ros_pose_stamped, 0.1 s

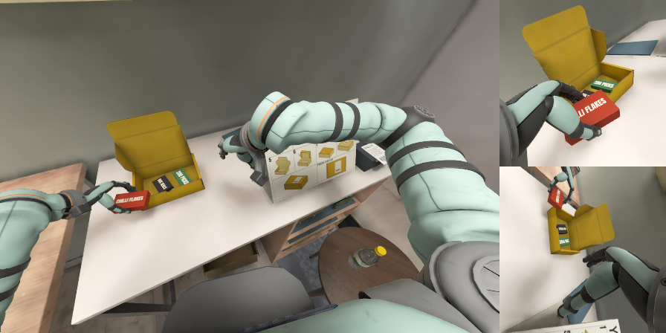R 394 -55 251, 21 -18 -96, 65 76 0, 81, tips 13 -10 103, 18 89 104, 3 89 105. L 413 274 129, 0 -42 -91, -100 4 -1, 49, tips 13 -8 104, 18 -70 105, 3 -70 105. Base. Head -12 46. Camera 103 -16 575, 63 -15 -76, -21 -98 1
right_pose: {position: {x: 0.3943, y: -0.0551, z: 0.2512}, orientation: {x: 0.340, y: 0.930, z: -0.048, w: 0.132}}
right_gripper: {position: 0.0806}
right_thumb: {thumb_x: 0.0126, thumb_y: -0.0102, thumb_z: 0.1034}
right_index: {index_x: 0.0182, index_y: 0.0889, index_z: 0.1039}
right_middle: {middle_x: 0.0032, middle_y: 0.0893, middle_z: 0.1051}
left_pose: {position: {x: 0.4131, y: 0.2743, z: 0.1289}, orientation: {x: 0.675, y: -0.705, z: 0.155, w: 0.152}}
left_gripper: {position: 0.0492}
left_thumb: {thumb_x: 0.0131, thumb_y: -0.0082, thumb_z: 0.1045}
left_index: {index_x: 0.0178, index_y: -0.0699, index_z: 0.1053}
left_middle: {middle_x: 0.0034, middle_y: -0.0699, middle_z: 0.1049}
base: {forward: 0.0000, left: 0.0000, turn_left: 0.000}
head: {pan: -0.210, tilt: 0.803}

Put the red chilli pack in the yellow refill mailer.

right_pose: {position: {x: 0.3942, y: -0.0552, z: 0.2513}, orientation: {x: 0.340, y: 0.930, z: -0.048, w: 0.132}}
right_gripper: {position: 0.0802}
right_thumb: {thumb_x: 0.0125, thumb_y: -0.0102, thumb_z: 0.1031}
right_middle: {middle_x: 0.0036, middle_y: 0.0897, middle_z: 0.1049}
left_pose: {position: {x: 0.4228, y: 0.2660, z: 0.1273}, orientation: {x: 0.673, y: -0.707, z: 0.155, w: 0.152}}
left_gripper: {position: 0.0342}
left_thumb: {thumb_x: 0.0138, thumb_y: -0.0194, thumb_z: 0.1036}
left_index: {index_x: 0.0177, index_y: -0.0632, index_z: 0.1050}
left_middle: {middle_x: 0.0034, middle_y: -0.0652, middle_z: 0.1041}
head: {pan: -0.208, tilt: 0.802}
